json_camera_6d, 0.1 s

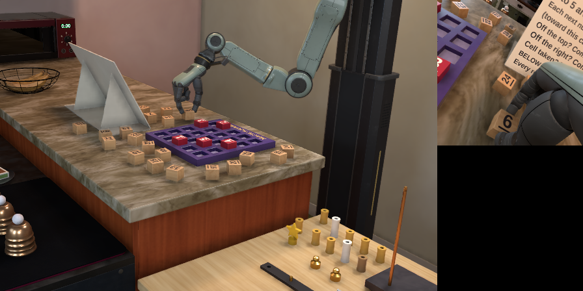R -111 -135 1986, 1 97 26, -88 13 -46, 17, tips 20 32 149, 20 83 150, 8 53 84, -13 49 75. Base. Camera 585, 4 -94 -33
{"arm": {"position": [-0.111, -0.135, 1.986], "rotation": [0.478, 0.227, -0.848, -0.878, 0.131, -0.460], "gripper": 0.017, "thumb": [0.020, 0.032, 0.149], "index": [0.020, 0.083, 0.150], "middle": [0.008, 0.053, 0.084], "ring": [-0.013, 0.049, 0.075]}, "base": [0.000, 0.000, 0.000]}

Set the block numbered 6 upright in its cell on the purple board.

{"arm": {"position": [-0.111, -0.151, 1.980], "rotation": [0.478, 0.227, -0.848, -0.878, 0.130, -0.460], "gripper": 0.002, "thumb": [0.020, 0.038, 0.148], "index": [0.021, 0.077, 0.149], "middle": [0.008, 0.053, 0.080], "ring": [-0.013, 0.049, 0.072]}, "base": [0.000, 0.000, 0.000]}
